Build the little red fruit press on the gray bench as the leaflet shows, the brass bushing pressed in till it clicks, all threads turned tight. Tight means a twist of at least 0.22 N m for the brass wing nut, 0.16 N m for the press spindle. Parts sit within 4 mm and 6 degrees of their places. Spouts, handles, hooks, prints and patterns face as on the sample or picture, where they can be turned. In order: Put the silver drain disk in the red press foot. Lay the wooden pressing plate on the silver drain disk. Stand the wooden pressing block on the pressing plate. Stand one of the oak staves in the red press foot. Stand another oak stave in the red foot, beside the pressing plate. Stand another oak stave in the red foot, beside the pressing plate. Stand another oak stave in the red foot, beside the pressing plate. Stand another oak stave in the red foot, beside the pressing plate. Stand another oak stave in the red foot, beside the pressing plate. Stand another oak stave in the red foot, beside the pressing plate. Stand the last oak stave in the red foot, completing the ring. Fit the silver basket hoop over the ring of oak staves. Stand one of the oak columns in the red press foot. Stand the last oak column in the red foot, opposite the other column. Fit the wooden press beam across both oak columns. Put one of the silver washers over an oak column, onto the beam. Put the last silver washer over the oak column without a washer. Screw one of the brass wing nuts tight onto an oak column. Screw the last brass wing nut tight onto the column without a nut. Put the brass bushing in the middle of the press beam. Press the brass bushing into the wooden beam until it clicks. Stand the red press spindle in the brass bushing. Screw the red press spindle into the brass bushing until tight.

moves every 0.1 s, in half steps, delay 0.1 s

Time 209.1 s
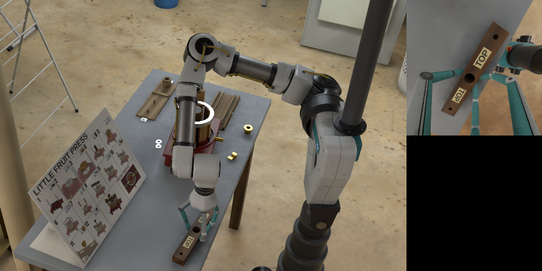C541 R523840523500600500591500458034t500464699i511512698m486512697e517720598

R501484499t500518496i495483496
R501466499
R501438504500498500500i497483496m501489498
R502412511
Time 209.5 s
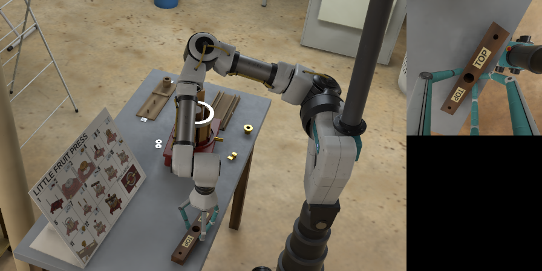C541 R523837523500600500591500458034t500463699i511510698m485510697e518718599

R502386526500496500500i498483496m500489498e533432557
R500366544500494500500e545426575
R500358565500492500500
R499360582500492500500t500520496i499485497m499489499
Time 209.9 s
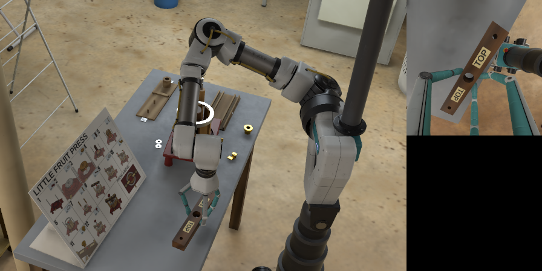C541 R522818528500600500592500460034t500462699i512509698m485509697e524706611

R497370600500492500500
R497378612501492501500
R498388622503492500500
R496398629503490500500
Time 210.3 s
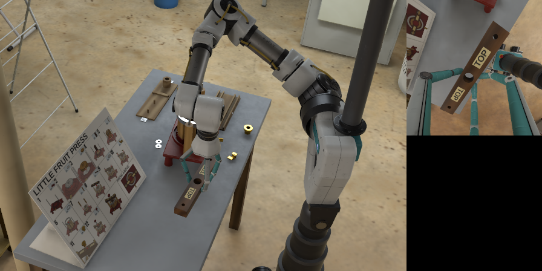C541 R522797545499600499594500465034t500462699i511510698m485509698e538700632

R496408634501490499500e602506626
R494414638501490499500
R495422643501492499500
R497430647503492500500
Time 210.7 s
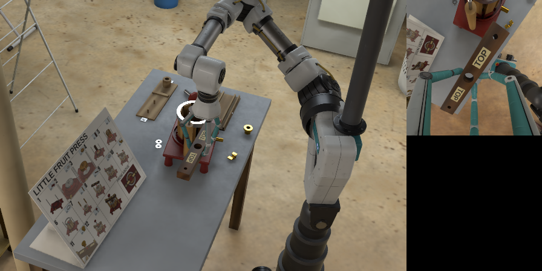C541 R521782568500600499595500470034t500462699i511510698m485509698e555702653

R494438650503492500500e606546595
R494444653503490500500e604550584
R493452655503490500500e600554574
R495462657503492500500e592564565
